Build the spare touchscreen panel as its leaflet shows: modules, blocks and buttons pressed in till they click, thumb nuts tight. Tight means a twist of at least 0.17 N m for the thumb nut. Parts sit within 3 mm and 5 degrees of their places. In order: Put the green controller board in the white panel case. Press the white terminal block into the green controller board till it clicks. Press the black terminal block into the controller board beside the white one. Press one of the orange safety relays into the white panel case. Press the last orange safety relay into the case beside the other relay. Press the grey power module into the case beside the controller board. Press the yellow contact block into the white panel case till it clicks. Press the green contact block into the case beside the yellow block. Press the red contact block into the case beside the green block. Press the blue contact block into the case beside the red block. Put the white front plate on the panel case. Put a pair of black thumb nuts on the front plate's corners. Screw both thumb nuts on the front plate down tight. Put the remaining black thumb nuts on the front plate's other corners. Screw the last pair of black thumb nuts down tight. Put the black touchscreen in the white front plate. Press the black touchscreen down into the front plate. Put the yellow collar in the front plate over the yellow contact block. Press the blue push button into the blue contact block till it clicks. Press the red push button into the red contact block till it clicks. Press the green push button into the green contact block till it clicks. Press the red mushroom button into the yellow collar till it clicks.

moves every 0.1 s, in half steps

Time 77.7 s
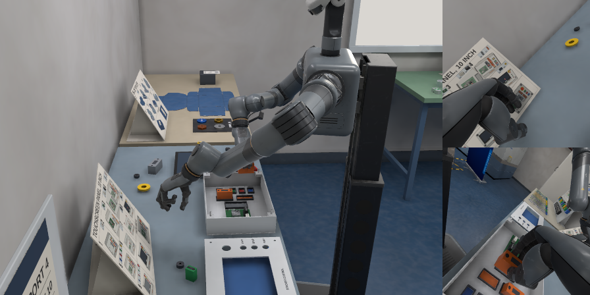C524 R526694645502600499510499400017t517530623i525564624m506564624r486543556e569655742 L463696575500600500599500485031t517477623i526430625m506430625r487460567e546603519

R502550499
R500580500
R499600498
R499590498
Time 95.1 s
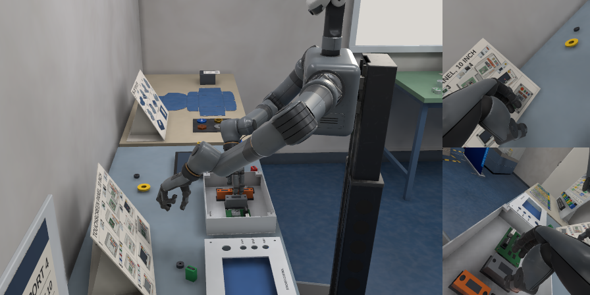C524 R517710630499600501509501400045t517516624i526577625m506577625r487541563e559660728 L463696575500600500599500485031t517477623i526430625m506430625r487460567e546603519

R500476500 L502500499
R500488500
R500496500 L500500500
hold
hold
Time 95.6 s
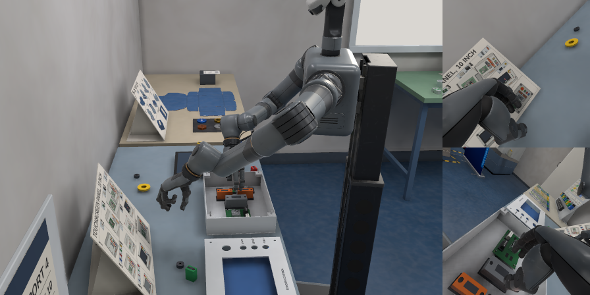C524 R517706630499600501509501400044t517516624i526577625m506577625r487540566e559660729 L464696574500600500599500485031t517477623i526430625m506430625r487460567e546603519

Lt500501500i500498500m500501500
Lt500508502i501490502m500508496
Lt500521502i502477502m500519479
Lt501530499i503472499m500525461
Lt500527497i502476497m500516460
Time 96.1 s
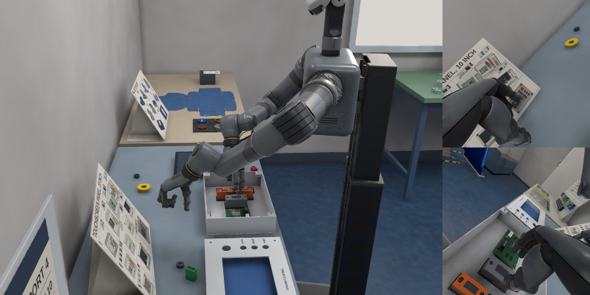C524 R517706630500600501509501400044t517516624i526577625m506577625r487540566e559660729 L464696574500600500599500485050t517496625i528408627m506450603r487460567e546603519

Lm500505476
Lt500508498m500502491
Lm500500495
Lm500500496
